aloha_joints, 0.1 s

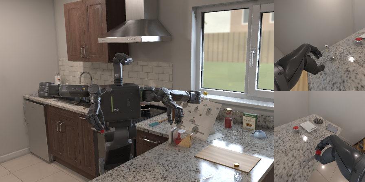R joints 125 54 -108 123 70 -78 117, 468 -199 293, 26 33 -91, 79 -62 0, 14, tips 14 30 124, 24 57 126, 6 61 126, -10 43 56, -22 42 51. L joints 84 62 -71 134 38 -86 95, 470 220 274, 44 -16 -88, -86 -37 -36, 29, tips 15 -24 124, 24 -68 126, 7 -69 125, -10 -40 66, -21 -39 59. Torso joints 382. Base. Camera 1783 -375 744, -94 27 -19, 28 96 -3
[1.467, 1.075, -1.247, 2.340, 0.665, -1.506, 1.655, 0.30, 0.015, -0.024, 0.124, 0.024, -0.068, 0.126, 0.007, -0.069, 0.125, -0.010, -0.040, 0.066, -0.021, -0.039, 0.059, 2.182, 0.944, -1.892, 2.151, 1.216, -1.361, 2.048, 0.15, 0.014, 0.030, 0.124, 0.024, 0.057, 0.126, 0.006, 0.061, 0.126, -0.010, 0.043, 0.056, -0.022, 0.042, 0.051, 0.382, 0.000, 0.000, 0.000]

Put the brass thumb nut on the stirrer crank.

[1.456, 1.096, -1.249, 2.317, 0.671, -1.487, 1.638, 0.39, 0.015, -0.018, 0.124, 0.024, -0.074, 0.126, 0.007, -0.075, 0.125, -0.010, -0.040, 0.066, -0.021, -0.040, 0.059, 2.183, 0.944, -1.891, 2.151, 1.217, -1.361, 2.048, 0.00, 0.016, 0.043, 0.121, 0.022, 0.051, 0.124, 0.005, 0.054, 0.123, -0.010, 0.043, 0.056, -0.021, 0.041, 0.052, 0.382, 0.000, 0.000, 0.000]
